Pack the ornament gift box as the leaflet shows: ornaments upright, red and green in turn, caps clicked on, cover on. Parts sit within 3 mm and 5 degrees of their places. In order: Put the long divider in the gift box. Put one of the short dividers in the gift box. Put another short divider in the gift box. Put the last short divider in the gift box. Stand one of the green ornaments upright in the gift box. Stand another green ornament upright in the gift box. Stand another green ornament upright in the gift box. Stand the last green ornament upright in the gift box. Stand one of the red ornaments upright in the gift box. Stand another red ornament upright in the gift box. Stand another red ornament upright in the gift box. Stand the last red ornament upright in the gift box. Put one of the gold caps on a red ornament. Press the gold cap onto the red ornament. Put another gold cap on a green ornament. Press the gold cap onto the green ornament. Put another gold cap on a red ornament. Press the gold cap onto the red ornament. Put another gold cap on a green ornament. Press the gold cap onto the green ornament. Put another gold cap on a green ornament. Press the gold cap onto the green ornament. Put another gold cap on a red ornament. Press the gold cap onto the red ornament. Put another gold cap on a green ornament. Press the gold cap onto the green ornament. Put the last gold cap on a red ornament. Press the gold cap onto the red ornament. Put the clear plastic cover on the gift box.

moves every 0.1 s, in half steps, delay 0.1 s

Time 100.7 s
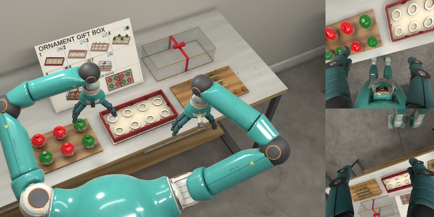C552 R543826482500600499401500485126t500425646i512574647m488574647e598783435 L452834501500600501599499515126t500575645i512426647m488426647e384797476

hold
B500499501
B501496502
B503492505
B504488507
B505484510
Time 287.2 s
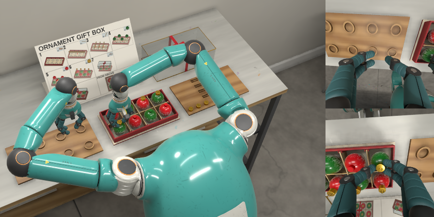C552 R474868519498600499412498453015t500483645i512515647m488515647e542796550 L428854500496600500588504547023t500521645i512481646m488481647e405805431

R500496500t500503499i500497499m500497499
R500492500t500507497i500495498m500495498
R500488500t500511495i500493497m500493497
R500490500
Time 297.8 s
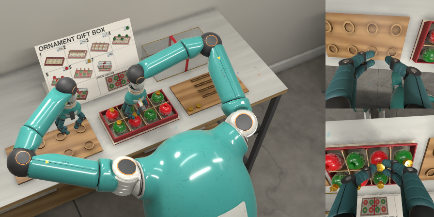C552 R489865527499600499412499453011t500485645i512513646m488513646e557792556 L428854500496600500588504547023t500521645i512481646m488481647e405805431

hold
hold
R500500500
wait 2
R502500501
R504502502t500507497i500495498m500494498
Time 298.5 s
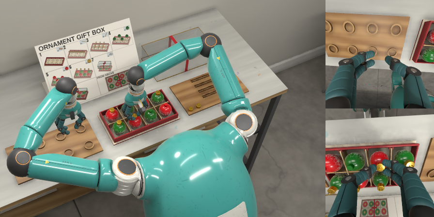C552 R489867527499600499412498453011t500485645i512513646m488513646e557793557 L428854500496600500588504547023t500521645i512481646m488481647e405805431

Rt500502499i500498499m500498499
Rt500499500i500501500m500501500
Rt500498500i500502500m500502500
Rt500497500i500503500m500503500
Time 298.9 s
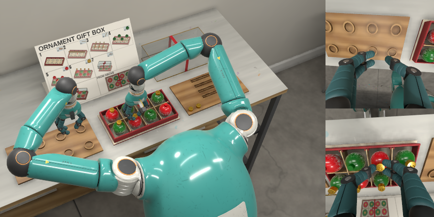C552 R490867527499600499412498453015t500483645i512515646m488515647e558793557 L428854500496600500588504547023t500521645i512481646m488481647e405805431

Rt500496500i500504500m500504500
Rt500497500
Ri500503500m500503500
hold
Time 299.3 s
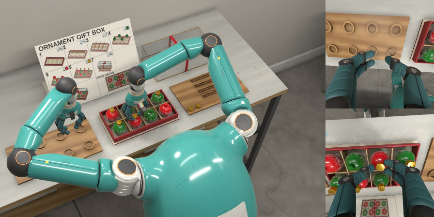C552 R490867527499600499412498453022t500479645i512519646m488519646e558793557 L428854500496600500588504547023t500521645i512481646m488481647e405805431

R504492502
R509486505i500501500m500501500
R512482507
R514486508e518486501
R514494508
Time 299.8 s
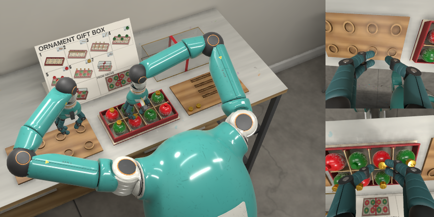C552 R491864528499600499412498453023t500479645i512519646m488520647e561791557 L428854500496600500588504547023t500521645i512481646m488481647e405805431

R511504506
R507514504
R502518501
R502516501
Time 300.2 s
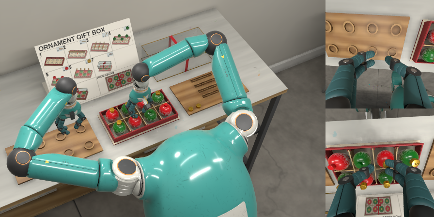C552 R493865529498600499412498453023t500479645i512519646m488519646e562791558 L428854500496600500588504547023t500521645i512481646m488481647e405805431

R502514501
R504502502i500502502
R500492500m500502502
R489494494
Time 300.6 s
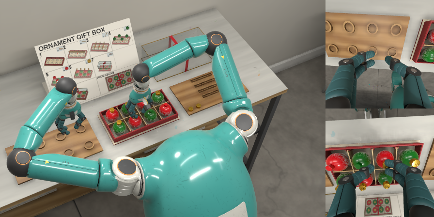C552 R493865529498600499412498453023t500479645i512520646m488520646e562791558 L428854500496600500588504547023t500521645i512481646m488481647e405805431

R479500489500500500500
R481514490m500499499
R489522494t500504500i500494499m500494499
R496520498t500505500i500493499m500493499
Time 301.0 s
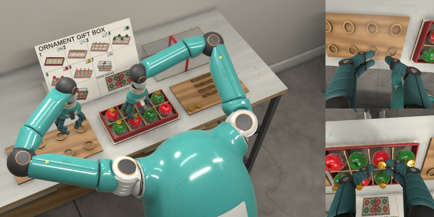C552 R490866527499600499412498453024t500479645i512521647m488520647e558793557 L428854500496600500588504547023t500521645i512481646m488481647e405805431

R500510500t500505500
Rt500505500i500494500m500495500
Rt500501500i500495500m500499500
R500498500t500503499i500498499m500498499
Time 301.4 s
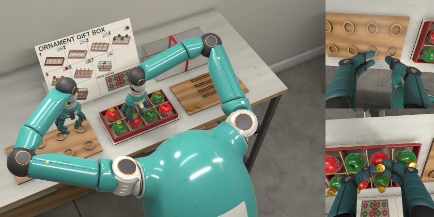C552 R490868527498600499412498453014t500484646i512514647m488515647e558794557 L428854500496600500588504547023t500521645i512481646m488481647e405805431

R500496500t500506497i500496498m500496498
R500492500t500509496i500496497m500494497
R500488500t500507497i500496498m500495498
Rt500507498
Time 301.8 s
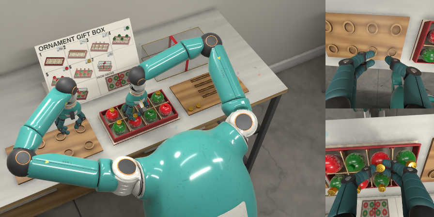C552 R490867527498600499412498453012t500485645i512514646m488514646e558793557 L428854500496600500588504547023t500521645i512481646m488481647e405805431

R500496500i500495499m500495499
hold
hold
hold
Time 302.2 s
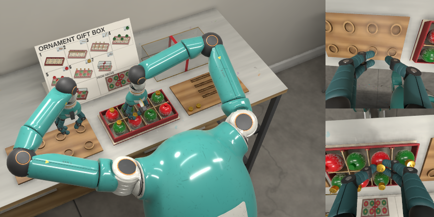C552 R490866527498600499412498453012t500485645i512514647m488515647e558793557 L428854500496600500588504547023t500521645i512481646m488481647e405805431

R500508500e499496497
R499514497
R499512497
R500508500t500505498i500496498
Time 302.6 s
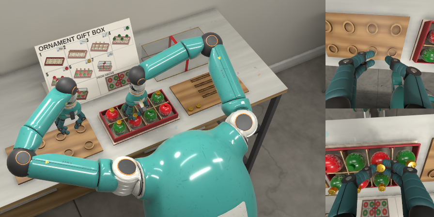C552 R490868527498600499412498453012t500485645i512514647m488514647e558793557 L428854500496600500588504547023t500521645i512481646m488481647e405805431

Rt500502499i500499499m500498499
Rt500499500i500501500m500501500
Rt500498500i500503500m500503500
Rt500497500i500504500m500504500
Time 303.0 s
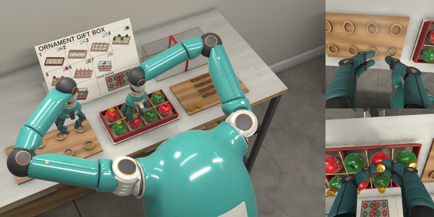C552 R490868527498600499412498453014t500484645i512514646m488515647e558793557 L428854500496600500588504547023t500521645i512481646m488481647e405805431

Rt500496500i500505500m500505500
Rt500496500i500505500
hold
Rt500498500
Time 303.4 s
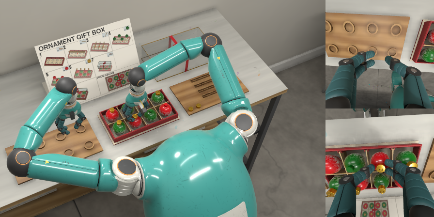C552 R490869527498600499412498453024t500479646i512520646m488520647e558793557 L428854500496600500588504547023t500521645i512481646m488481647e405805431

hold
R500498500
R500482500
R502466501500502500500t500501500
R517460507500514500500t500504499i500498500m500497499
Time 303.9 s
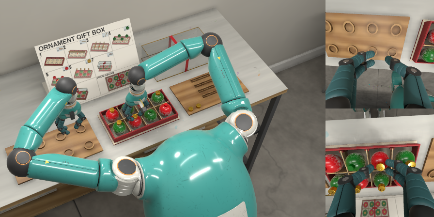C552 R490866527498600499412498453025t500478646i512521646m488521647e558792557 L428854500496600500588504547023t500521645i512481646m488481647e405805431

R532462513500526500500t500501500m500499500
R547474518500534500500t500503499m500497499
R556488523500538500500t500499500m500500501e560482507
R559498525500538500500e561484505
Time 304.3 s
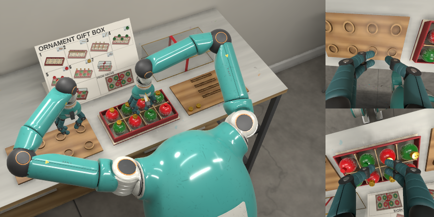C552 R499859531498600500403498475020t500481645i512519646m488518646e569787558 L428854500496600500588503547023t500521645i512481646m488481647e405805431

R560500523498536499500m500501500
R560504523498536499500
R562508524501536498500
R559508525501536498500
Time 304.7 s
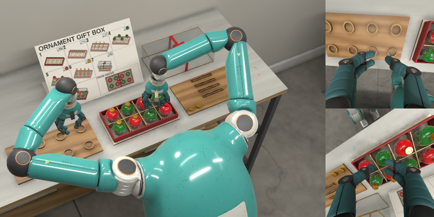C552 R512860536498600500400498502022t500480645i512519646m488519646e583786559 L428854500496600500588503547023t500521645i512481646m488481647e405805431

R559508525500538500500e563500497
R560510523500538500500e564500496
R560510523500536500500e564506496
R559512525498536499500e565508494
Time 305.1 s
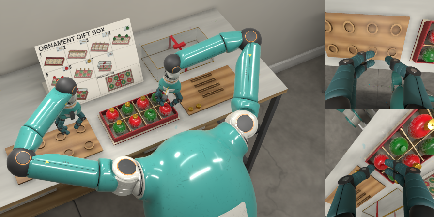C552 R525862541498600501405498530022t500480645i512519646m488519646e598787558 L428853500496600500588503547023t500521645i512481646m488481647e405805431

R559514525499536497500
R557512524501536498500
R558514522500538500500
R560516523500538500500
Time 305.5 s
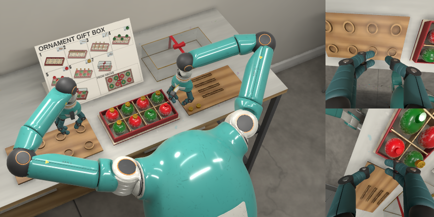C552 R538865546498600501417498555022t500480645i512519646m488519646e612790556 L428854500496600500588503547023t500521645i512481646m488481647e405805431

R559516525501536498500
R557518524501536498500
R557522521500536500500
R552528521500536500500
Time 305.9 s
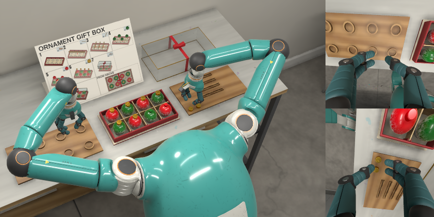C552 R549868551499600501432498574022t500480645i512519646m488519646e622794554 L428854500496600500588503547023t500521645i512481646m488481647e405805431

R547530518500534500500
R532528513501526498500
R517524507501518498500
R505514503500510500500
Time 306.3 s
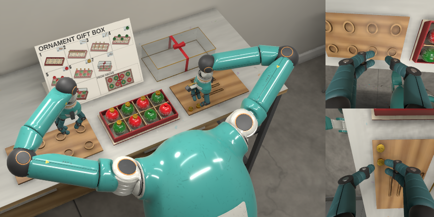C552 R558874554500600502450498587022t500480645i512519646m488519646e631799550 L428854500496600500588504547023t500521645i512481646m488481647e405805431

hold
hold
R499510502
R497520501498498499500e490496506
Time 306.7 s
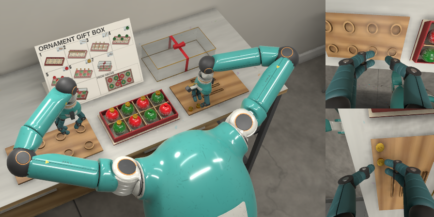C552 R558876554499600502453498588022t500480645i512519646m488519646e631799550 L428854500496600500588504547023t500521645i512481646m488481647e405805431

R499526502
R499524502
R500518500
R500510500t500503500i500496500m500497500
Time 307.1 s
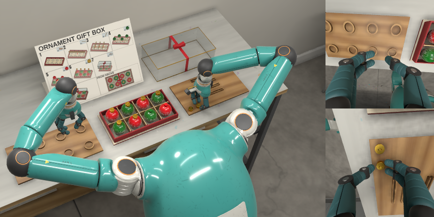C552 R558881554500600501452499588022t500480645i512519646m488519646e629800551 L428854500496600500588504547023t500521645i512481646m488481647e405805431

R500506500t500504500m500496500
R500504500i500496500
Rt500504500i500496500m500496500
Rt500499500i500496500m500496500
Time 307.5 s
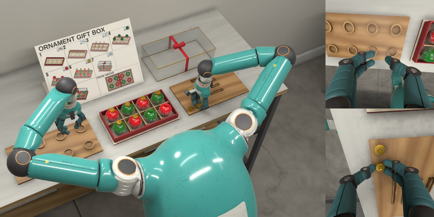C552 R558882554500600501452499588016t500482646i512515646m488516646e629800551 L428854500496600500588504547023t500521645i512481646m488481647e405805431

Ri500496500m500496500
Ri500495500m500495500
Ri500495500m500501500
Ri500495500
Rt500504499i500499499m500498499
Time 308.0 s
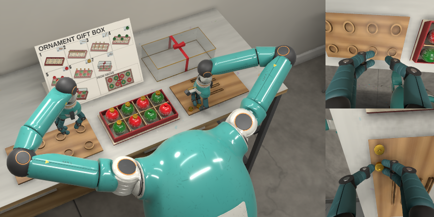C552 R558882555500600501452499588015t500480646i512512647m488513647e629800551 L428854500496600500588504547023t500521645i512481646m488481647e405805431

Rt500508497i500497498m500494498
Rt500511496i500494497m500491497
Rt500507498i500495498m500495499
R500498500
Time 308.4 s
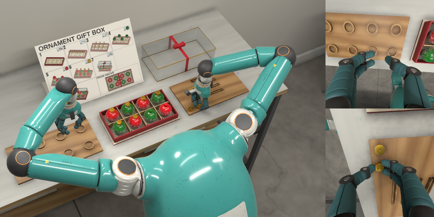C552 R558882554500600501452499588012t500482645i512511646m488512646e629800551 L428854500496600500588504547023t500521645i512481646m488481647e405805431

R498486499500494500500
R492474498500488500500m500495498
R479466493500478500500
R465466488500468500500
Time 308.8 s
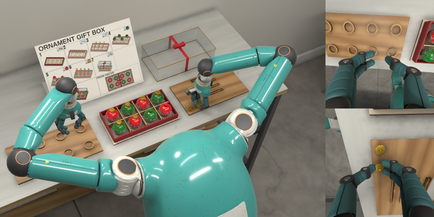C552 R557878554500600501447499585012t500482645i512511646m488512646e628798552 L428854500496600500588504547023t500521645i512481646m488481647e405805431

R457468486500462500500
R456470485500460500500
R454472484500460500500t500507497m500495498e454476514
R451476485500462500500e450474512
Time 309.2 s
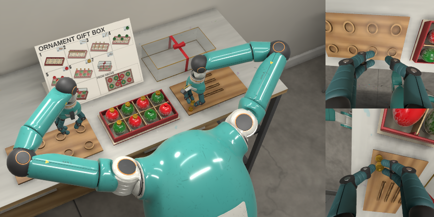C552 R548871551500600501425499566012t500482645i512511646m488512646e620794555 L428854500496600500588504547023t500521645i512481646m488481647e405805431

R451476485500462500500i500495498m500494498
R452476483500462500500
R452476483499462502500
R451480485499462502500
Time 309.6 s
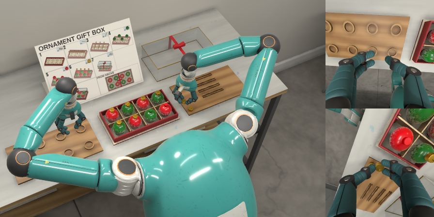C552 R537866548499600501409499542012t500483645i512511646m488512646e609790557 L428854500496600500588504547023t500521645i512481646m488481647e405805431

R449480484500460500500t500508497
R449480484500460500500i500494498m500493497
R452480483500462500500
R452480483500462500500e450486500
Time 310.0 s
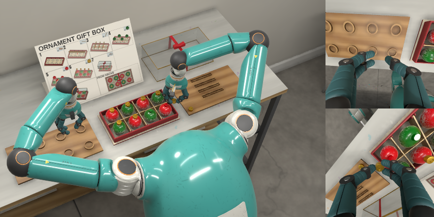C552 R526862544499600500401499514011t500483645i512511646m488512646e598788559 L428854500496600500588504547023t500521645i512481646m488481647e405805431

R450482482499462502500e448488499
R449484484499462502500e448492499
R449486484500460500500
R448488483500460500500
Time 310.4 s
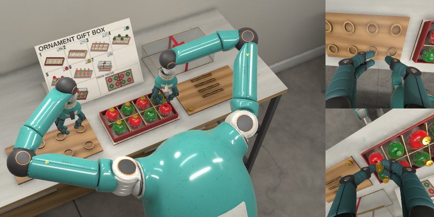C552 R516858541499600499401499485011t500483645i512511646m488512646e586786559 L428854500496600500588504547023t500521645i512481646m488481647e405805431

R448494483500462500500
R452502483502464501500
R469512490501472503500
R484516496499482502500
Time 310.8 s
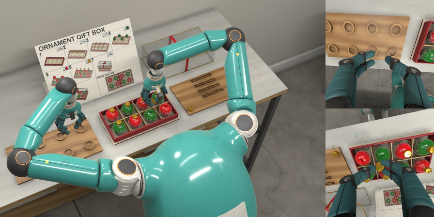C552 R506857537499600499408499461011t500483645i512511646m488512646e577787559 L428854500496600500588504547023t500521645i512481646m488481647e405805431

R494512499500490500500
R498504499
hold
hold
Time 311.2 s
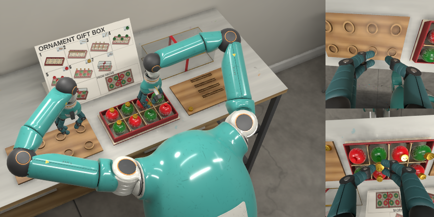C552 R504859537499600499412499452011t500483645i512511646m488512646e575789560 L428854500496600500588504547023t500521645i512481646m488481647e405805431

R506512494
R508524489
R505526491
R502522496e496502500
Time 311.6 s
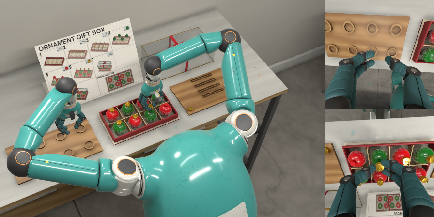C552 R505863535499600499412499452011t500483645i512511646m488512646e575790560 L428854500496600500588504547023t500521645i512481646m488481647e405805431

R500516500
R500512500
R500512500
R500512500
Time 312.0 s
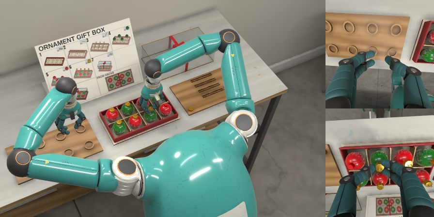C552 R505866535499600499412499452011t500483645i512511646m488512646e574791560 L428854500496600500588504547023t500521645i512481646m488481647e405805431

hold
hold
R500500500
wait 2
R500502500
Rt500506498i500496498m500494498
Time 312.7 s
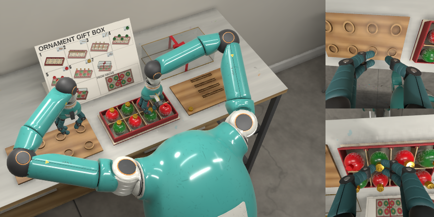C552 R505867535499600499412499452011t500483645i512511646m488512646e574791561 L428854500496600500588504547023t500521645i512481646m488481647e405805431

R501502498t500502499i500498499m500498499
Rt500499500i500501500m500501500
Rt500498500i500502500m500502500
Rt500497500i500504500m500504500
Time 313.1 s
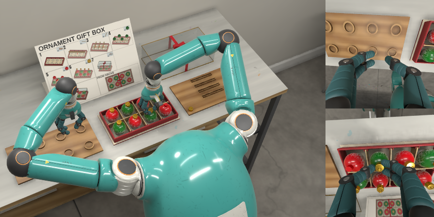C552 R505867535499600499412499452014t500481645i512512646m488513646e574791561 L428854500496600500588504547023t500521645i512481646m488481647e405805431

Rt500497500
hold
Rt500501500i500505500m500504500
Rt500501500
